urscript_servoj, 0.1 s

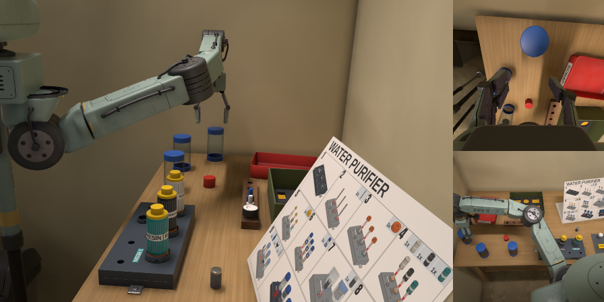R joints -5 109 -85 70 106 -103 -1, 672 392 162, 0 -3 -100, 98 -20 1, 77. Torso joints 609. Base. Camera 437 -935 459, 20 94 -29, 98 -20 4
servoj([-0.0843, 1.9027, -1.4760, 1.2220, 1.8463, -1.7914, -0.0173])
rq_move(92)
set_torso([0.609])
set_base([0.000, 0.000, 0.0000])

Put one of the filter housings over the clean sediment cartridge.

servoj([-0.2240, 1.8798, -1.5099, 1.0149, 1.8015, -1.7844, -0.2307])
